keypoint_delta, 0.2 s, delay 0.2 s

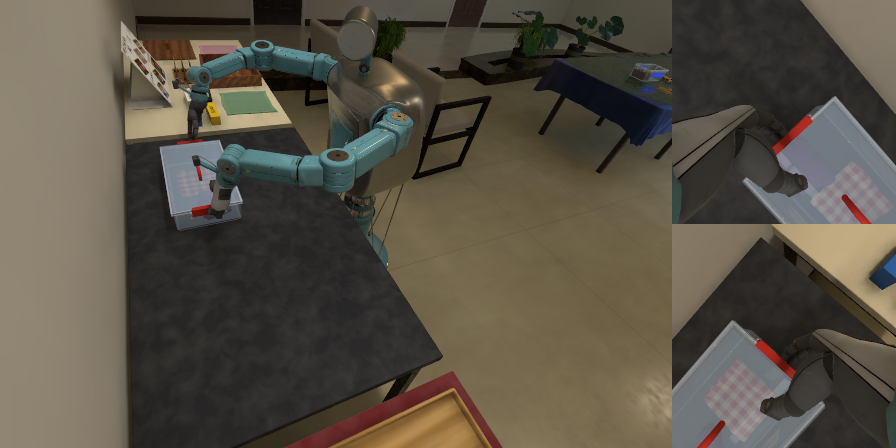R -460 734 1172, 19 57 -80, -38 80 47, 64, tips 15 9 124, 24 87 125, 7 90 125. L -306 732 831, -47 57 68, -10 -80 60, 64, tips 15 -9 124, 24 -87 125, 7 -89 125. Base. Camera 850, 8 69 72, 99 -12 0

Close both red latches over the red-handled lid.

R499503500511476492499507500t500486500i500508501m499501502 L501501500501475513498507499t500514500i500493501m499497502 B500500500
